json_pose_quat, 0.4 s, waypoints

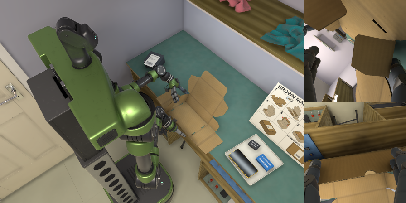R 366 -56 805, 44 14 -89, -6 99 13, 126, tips 0 -75 146, 12 74 147, -12 74 147. L 522 68 834, -11 -95 -30, 82 9 -57, 126, tips 0 75 145, 12 -74 146, -12 -74 146. Base. Camera -48 -636 2121, 25 52 -82, 82 -57 -11
{"right": {"position": [0.366, -0.056, 0.805], "rotation": [0.226, -0.012, 0.971, 0.071], "gripper": 0.126, "thumb": [0.000, -0.075, 0.146], "index": [0.012, 0.074, 0.147], "middle": [-0.012, 0.074, 0.147]}, "left": {"position": [0.522, 0.068, 0.834], "rotation": [0.235, 0.403, 0.700, -0.541], "gripper": 0.126, "thumb": [0.000, 0.075, 0.145], "index": [0.012, -0.074, 0.146], "middle": [-0.012, -0.074, 0.146]}, "base": [0.000, 0.000, 0.000]}

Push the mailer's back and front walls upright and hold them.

{"right": {"position": [0.385, -0.057, 0.803], "rotation": [0.227, -0.021, 0.971, 0.071], "index": [0.012, 0.073, 0.147]}, "left": {"position": [0.504, 0.081, 0.835], "rotation": [0.182, 0.479, 0.667, -0.541], "thumb": [0.000, 0.075, 0.146]}}
